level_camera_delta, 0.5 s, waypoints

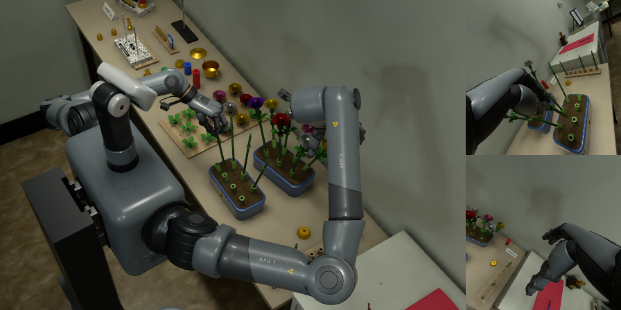R 242 967 877, 0 100 0, 83 0 56, 96, tips 17 -13 122, 29 106 124, 6 107 125, -18 107 121. L -43 1301 1222, 25 95 -20, -91 30 30, 0, tips 17 -40 123, 24 -50 124, 6 -55 124, -14 -43 56. Base. Camera 2333, 1 76 65, 100 -1 0

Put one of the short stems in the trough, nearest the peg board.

R500500500500500500500 L447531568491475496500t500494498i500501500m500505498r500500500 B500500500
